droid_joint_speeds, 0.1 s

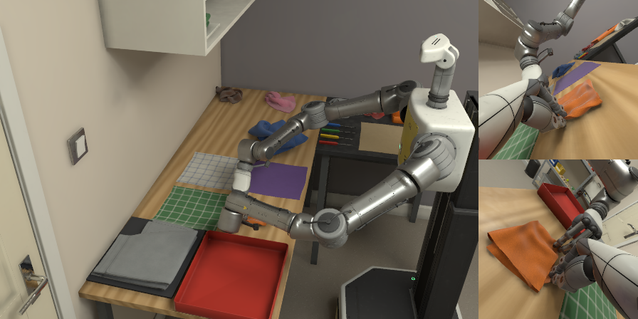R joints 69 21 -69 70 83 -49 -39, 729 66 18, 21 -3 -98, 0 100 -3, 0, tips 18 48 133, 26 54 136, 5 49 133, -11 51 132. L joints 51 38 -41 63 120 -69 -78, 700 147 22, 0 -43 -90, 0 90 -43, 0, tips 17 -43 135, 26 -57 136, 6 -57 136, -11 -52 132. Torso joints 682. Base. Camera 493 1594 1195, 13 -84 -53, -99 -15 0

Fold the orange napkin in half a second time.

[-0.01, 0.03, 0.01, 0.03, 0.00, -0.01, -0.01, 1.00, 0.000, 0.000, 0.000, 0.000, 0.000, 0.000, 0.000, 0.000, 0.000, 0.000, 0.000, 0.000, 0.00, 0.00, 0.00, 0.00, 0.00, 0.00, 0.00, 1.00, 0.000, 0.000, 0.000, 0.000, 0.000, 0.000, 0.000, 0.000, 0.000, 0.000, 0.000, 0.000, 0.000, 0.000, 0.000, 0.00]
